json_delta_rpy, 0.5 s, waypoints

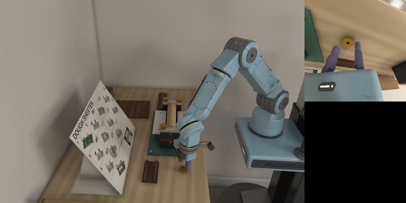R 460 344 39, 0 -1 -100, -50 86 -1, 40. Base. Camera 521 1126 783, 8 -86 -50, -100 -9 -1

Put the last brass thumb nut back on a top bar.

{"arm": {"position": {"x": 2.3, "y": -0.6, "z": -23.7}, "rotation": {"roll": 0.0, "pitch": -0.2, "yaw": 1.9}}}
